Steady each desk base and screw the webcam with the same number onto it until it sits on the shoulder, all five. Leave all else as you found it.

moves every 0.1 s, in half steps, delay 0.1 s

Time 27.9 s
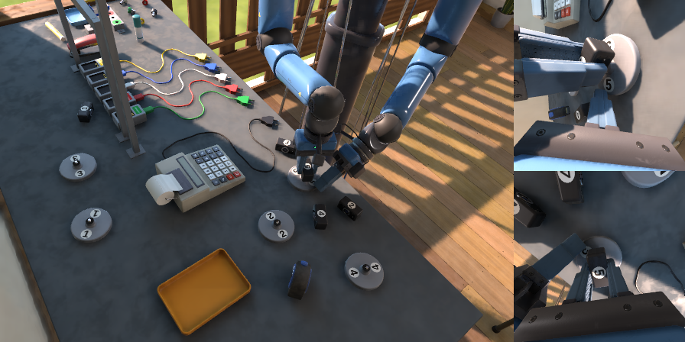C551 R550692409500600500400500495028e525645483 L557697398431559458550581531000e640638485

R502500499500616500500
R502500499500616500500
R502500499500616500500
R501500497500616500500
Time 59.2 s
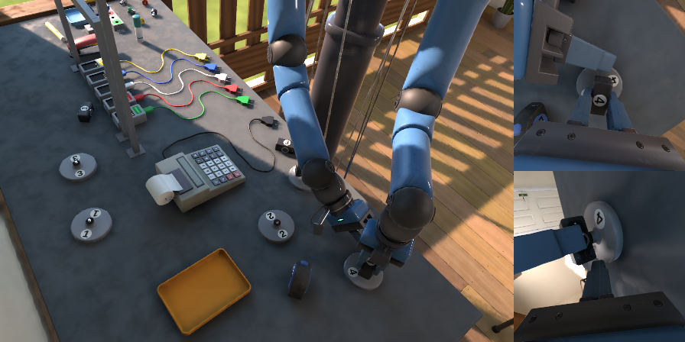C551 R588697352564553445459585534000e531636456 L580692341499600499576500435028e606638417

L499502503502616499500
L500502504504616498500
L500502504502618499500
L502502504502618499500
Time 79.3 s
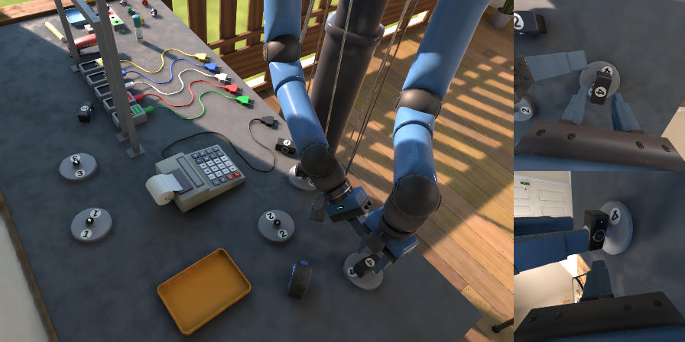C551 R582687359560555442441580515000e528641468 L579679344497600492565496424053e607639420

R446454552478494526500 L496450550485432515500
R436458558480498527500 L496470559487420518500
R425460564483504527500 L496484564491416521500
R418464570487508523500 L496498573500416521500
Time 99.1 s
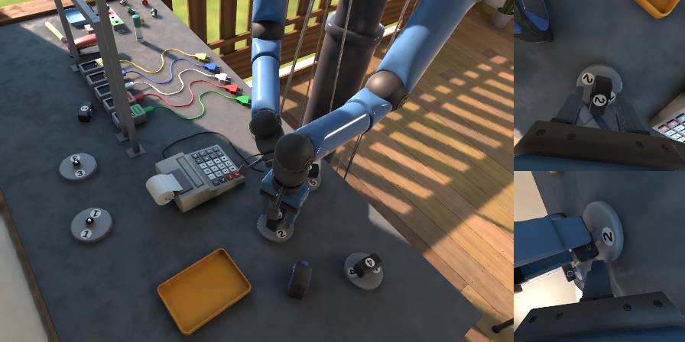C551 R541697376535558426474582551000e520647497 L530690370500600499408500539054e588636424

L500474496502386499500
L500494496500384500500
L499502494500384500500
L500502496500384500500
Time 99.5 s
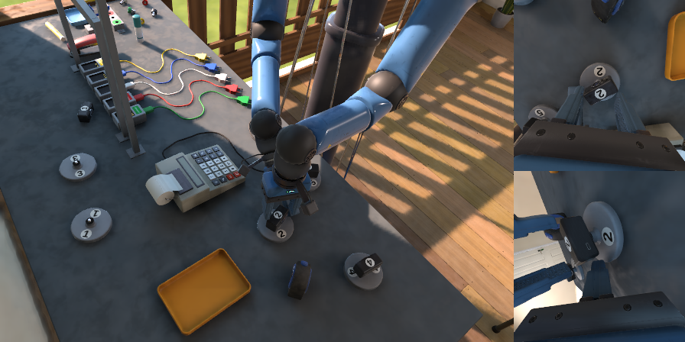C551 R541697376535558426474582551000e520647497 L530686369500600500417500444054e587636424

L500502496500384500500
L500502496501384502500
L500502496501384502500
L501502497502384499500
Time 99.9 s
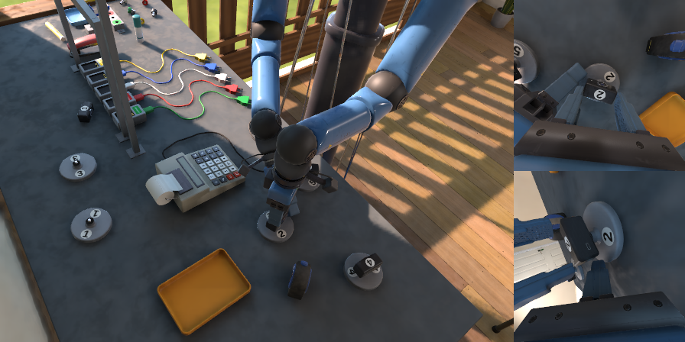C551 R541697376535558426474582551000e520647497 L530686369500600499481499402054e588636424

L501502497502384499500
L500502496500384500500
L500502496500384500500
L498502496500384500500
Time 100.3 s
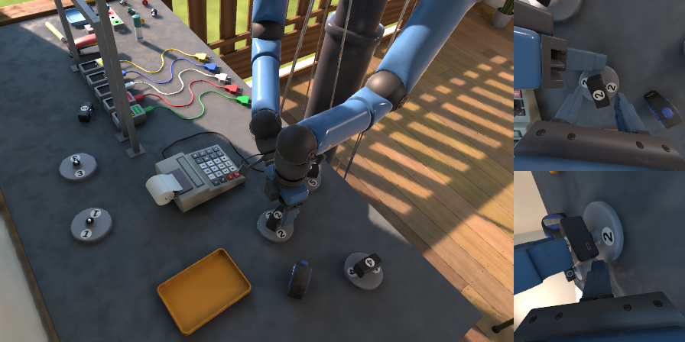C551 R541697376535558426474582551000e520647497 L530686369500600500565499424054e587636424

L499502498501384502500
L501502497501382502500
L500504496500384500500
L500504496500384500500
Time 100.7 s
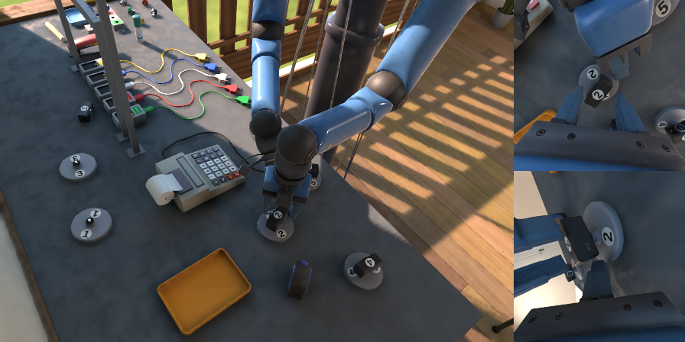C551 R541697376535558426474582551000e520647497 L530686370500600499600500504054e588636424

L499502498501384502500
L499502498501384502500
L500502496502384499500
L500502496502384499500
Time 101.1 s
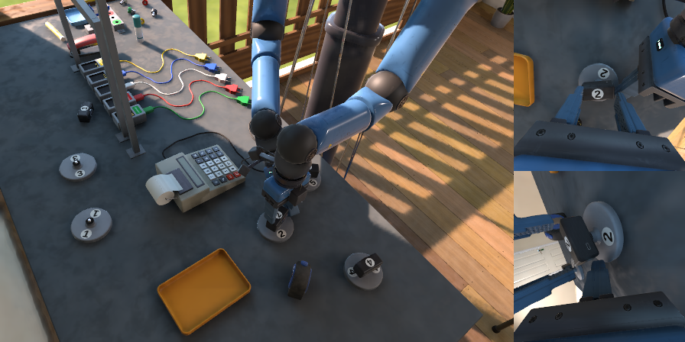C551 R541697376535558426474582551000e520647497 L530686370500600500559500581054e587636424

L498502496500384500500
L498502496500384500500
L498506496500384500500
L498514496500394500500
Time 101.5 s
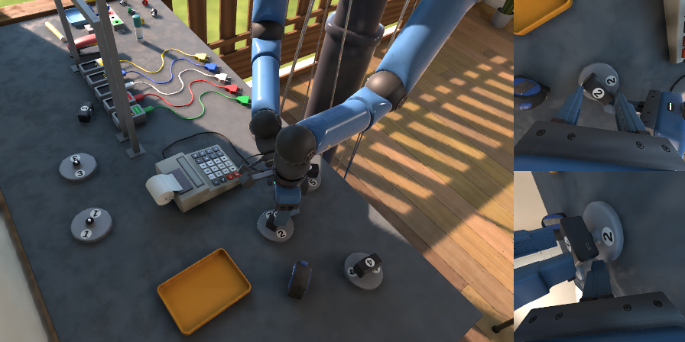C551 R541697376535558426474582551000e520647497 L530686370500600500473500596054e587636424

L500530496500438500500
L500540496500482500460
L501528497500498500460
L501510497500500500460
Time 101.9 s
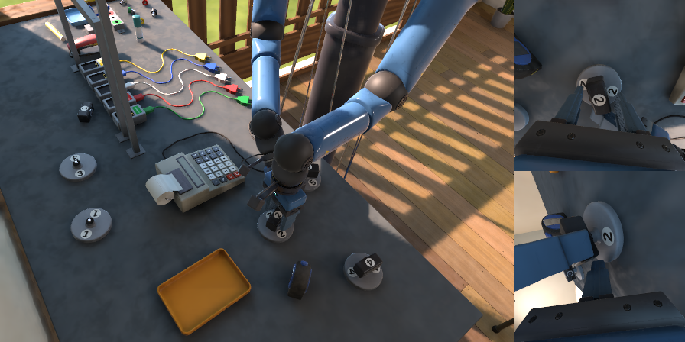C551 R541697376535558426474582551000e520647497 L530692370500600500448500585054e588636424

hold
L498500496500500500460
L498502496500502500468
hold
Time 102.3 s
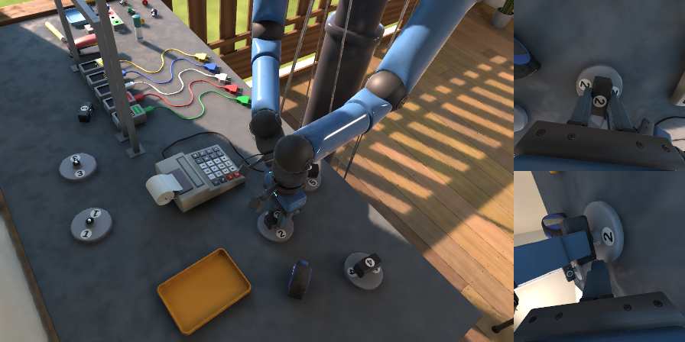C551 R541697376535558426474582551000e520647497 L530692370501600500448500585028e588636424

hold
L501500497501550502500
L501500497501600502500
L501500497500614500500
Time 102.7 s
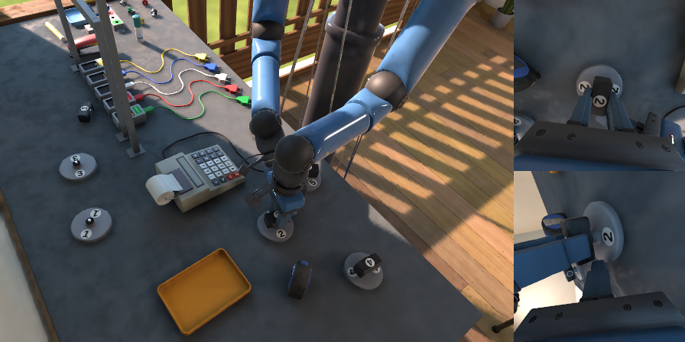C551 R541697376535558426474582551000e520647497 L530692370500600500484500599028e588636424

L501500497500616500500
L501500497502616499500
L501500497502616499500
L499500498502616499500
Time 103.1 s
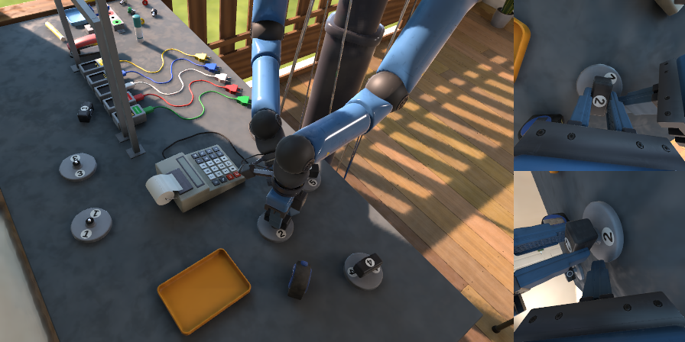C551 R541697376535558426474582551000e520647497 L530692369500600499567501575028e588636424

L499500498502618499500
L499500498502618499500
L499500498502616499500
L499500498501616497500
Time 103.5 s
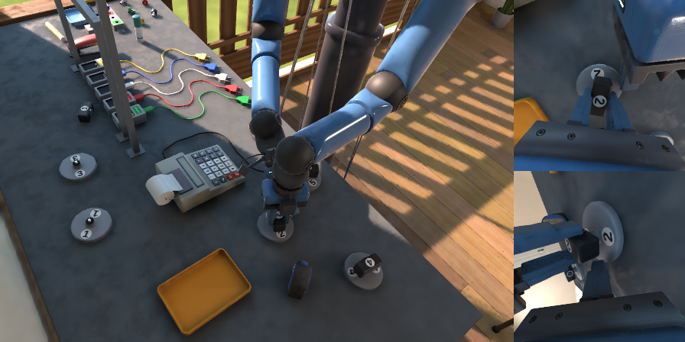C551 R541697376535558426474582551000e520647497 L529693369499600499599501483028e588636424

L500500500501616497500
L500500500502616499500
L500500500501616497500
L500500500501618497500
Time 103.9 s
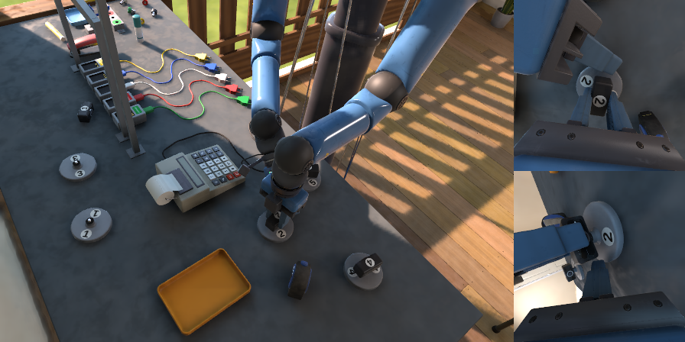C551 R541697376535558426474582551000e520647497 L529693369499600499557500418028e587636424

L500500500501618497500
L501500502501616497500
L501500502501616497500
L501500502501616497500
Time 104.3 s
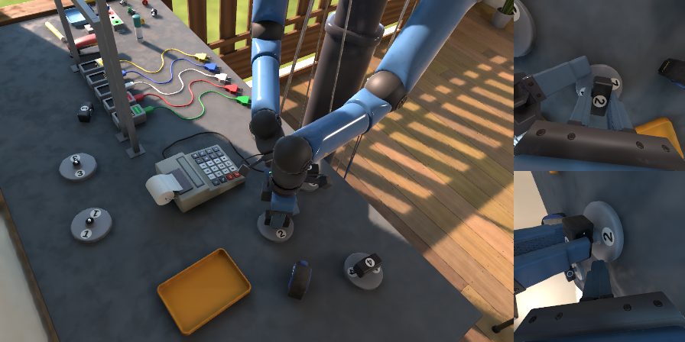C551 R541697376535558426474582551000e520647497 L529693369500600500461500408028e587636424

L503500501499616498500
L503500501499616498500
L503500501501616497500
L503500501501618497500
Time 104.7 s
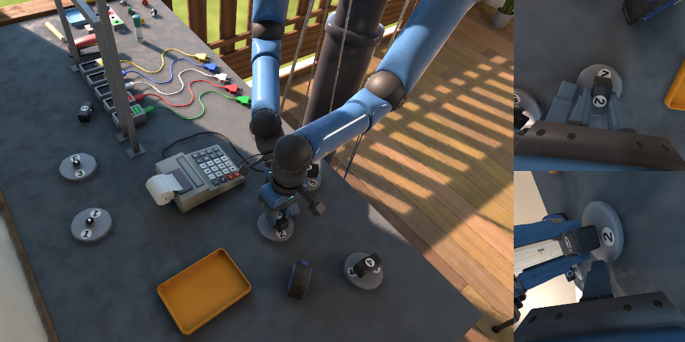C551 R541697376535558426474582551000e520647497 L529693370500600500407500463028e588636424

L503500501500618500500
L504500500500616500500
L504500498501608497500
L502502499501566497500
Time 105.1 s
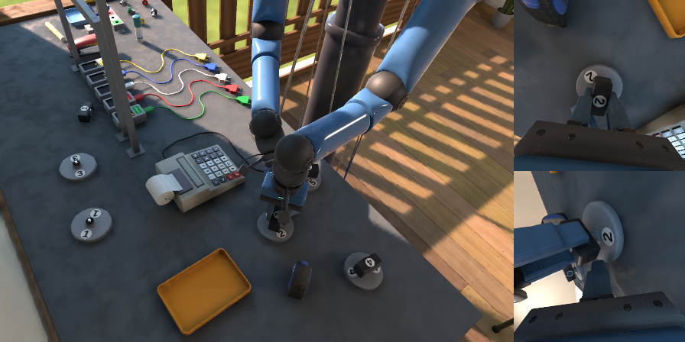C551 R541697376535558426474582551000e520647497 L530693370500600500412500547028e588636424

L502500499502522499500
L502500499500504500500
hold
L500500500502500499526
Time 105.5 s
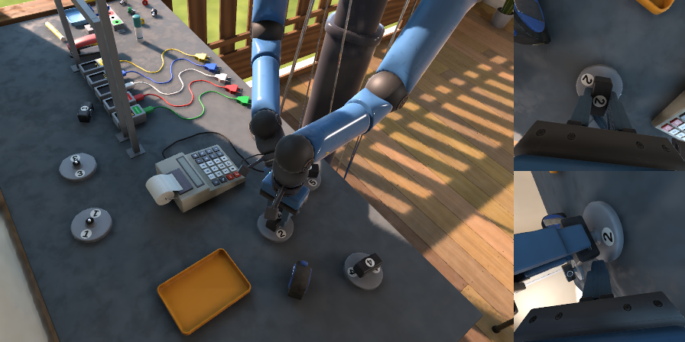C551 R541697376535558426474582551000e520647497 L530693370499600499417500556028e588636425

hold
hold
hold
hold
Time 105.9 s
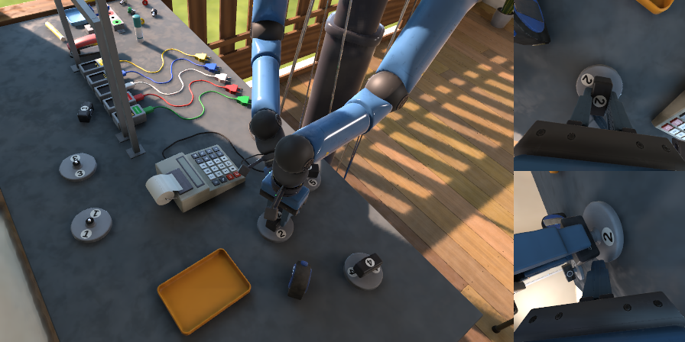C551 R541697376535558426474582551000e520646497 L530693370500600500418500557040e588636424

L501502497500498500500
hold
hold
L500498496500492500500
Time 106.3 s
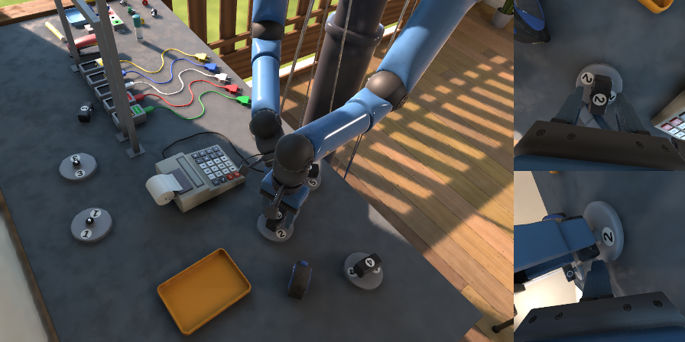C551 R541697376535558426474582551000e520647497 L530693370500600500417500556054e588636425

L499478494500450500500
L496460493502406499500
L496470493502388499500
L499492494500384500500
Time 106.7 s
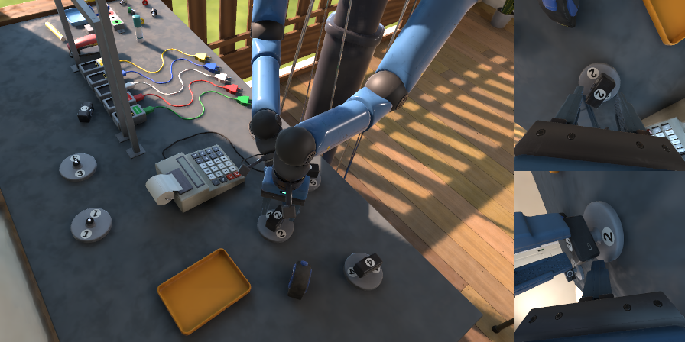C551 R541697376535557426474582551000e520646497 L529686370500600500400500499054e587636424

L500502496500384500500
L500504496500384500500
L500502496500384500500
L500502496501384502500
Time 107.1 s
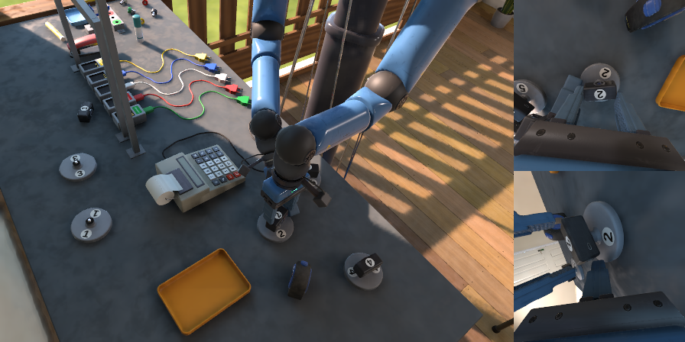C551 R541697376535558426474582551000e520647497 L529686370500600499448499415054e587636424

L500502496501384502500
L501502497502384499500
L501502497502384499500
L500502496500384500500
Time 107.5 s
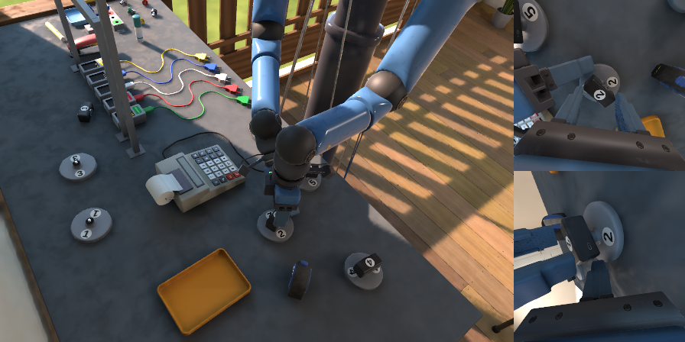C551 R541697376535558426474582551000e520647497 L530686370500600500523500403054e587636424

L500502496500384500500
L501502497501384502500
L501502497501382502500
L501502497500382500500
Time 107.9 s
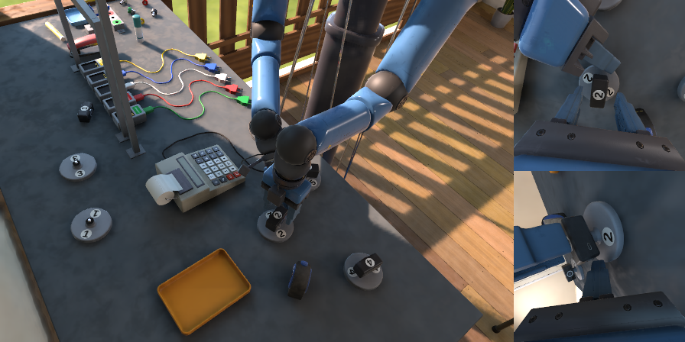C551 R541697376535558426474582551000e520647497 L530686370500600499591500458054e588636424

L500502496502384499500
L498502496501384502500
L498502496500384500500
L499502498500384500500
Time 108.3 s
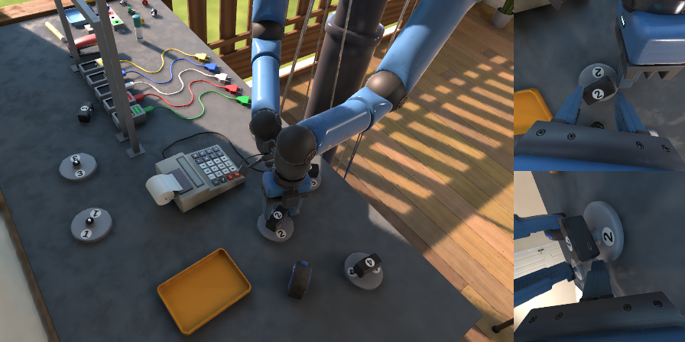C551 R541697376535558426474582551000e520647497 L530686370500600500589500545054e587636424

L499502498500384500500
L500502496501384502500
L500502496501384502500
L498504496500384500500
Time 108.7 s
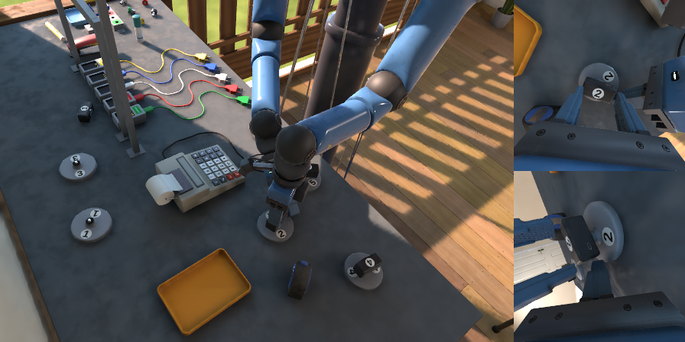C551 R541697376535558426474582551000e520647497 L530686370500600500520500598054e588636424

L498506496500384500500
L498512496500392500500
L501528497500434500500
L501540497500478500460
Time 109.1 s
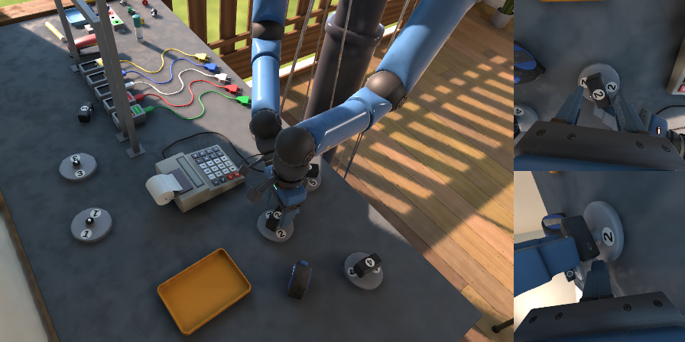C551 R541697376535558426474582551000e520647497 L529689370500600499449501586054e588636424

L500530496500498500460
L500510496501502502460
hold
hold
